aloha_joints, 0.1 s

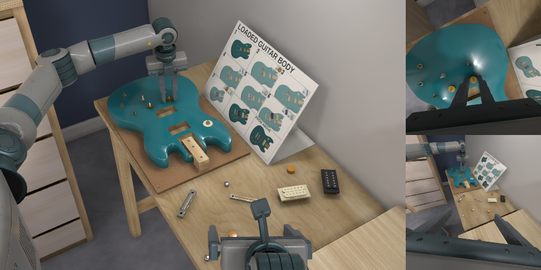R joints 75 37 -38 115 -79 86 -1, 551 -68 368, 14 73 -67, 98 -21 -3, 128. L joints 50 74 -41 73 -103 97 84, 528 714 73, 0 0 -100, 100 0 0, 27. Torso joints 698. Base. Camera 355 -528 1101, 16 70 -70, 97 -24 -1
[0.872, 1.287, -0.709, 1.276, -1.802, 1.686, 1.464, 0.21, 1.312, 0.650, -0.662, 2.004, -1.384, 1.496, -0.021, 1.00, 0.698, 0.000, 0.000, 0.000]

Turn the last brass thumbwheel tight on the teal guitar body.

[0.874, 1.286, -0.709, 1.273, -1.801, 1.688, 1.462, 0.12, 1.312, 0.650, -0.662, 2.005, -1.383, 1.496, -0.021, 1.00, 0.698, 0.000, 0.000, 0.000]
